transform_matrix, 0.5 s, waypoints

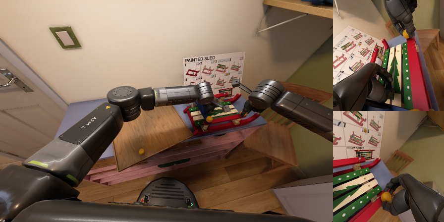R 458 -373 137, 0 0 -100, 66 -75 0, 23, tips 14 26 125, 25 64 125, 5 64 125, -10 43 56, -22 41 51. L 500 -214 79, 0 0 -100, -71 70 0, 16, tips 15 -32 124, 23 -62 125, 6 -62 125, -10 -40 66, -21 -39 60. Base. Head 3 49. Camera 88 2 579, 63 4 -78, 5 -100 0
right matrix: 0.747 0.664 0.000 0.458 0.664 -0.747 0.002 -0.373 0.001 -0.002 -1.000 0.137; gripper: 0.023; thumb: 0.014 0.026 0.125; index: 0.025 0.064 0.125; middle: 0.005 0.064 0.125; ring: -0.010 0.043 0.056; little: -0.022 0.041 0.051
left matrix: -0.701 -0.714 0.001 0.500 -0.714 0.701 0.000 -0.214 0.000 -0.001 -1.000 0.079; gripper: 0.016; thumb: 0.015 -0.032 0.124; index: 0.023 -0.062 0.125; middle: 0.006 -0.062 0.125; ring: -0.010 -0.040 0.066; little: -0.021 -0.039 0.060
base: 0.000 0.000 0.000
head: 0.052 0.849

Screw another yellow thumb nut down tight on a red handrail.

right matrix: 0.075 0.997 -0.006 0.458 0.997 -0.075 -0.001 -0.374 -0.002 -0.006 -1.000 0.137; gripper: 0.033; thumb: 0.014 0.022 0.124; index: 0.024 0.070 0.125; middle: 0.006 0.069 0.125; little: -0.021 0.041 0.051
left matrix: -0.699 -0.715 -0.002 0.496 -0.715 0.699 0.003 -0.210 -0.001 0.003 -1.000 0.061; gripper: 0.031; thumb: 0.020 -0.017 0.126; index: 0.024 -0.062 0.125; ring: -0.010 -0.040 0.065; little: -0.021 -0.039 0.059
base: 0.000 0.000 0.001
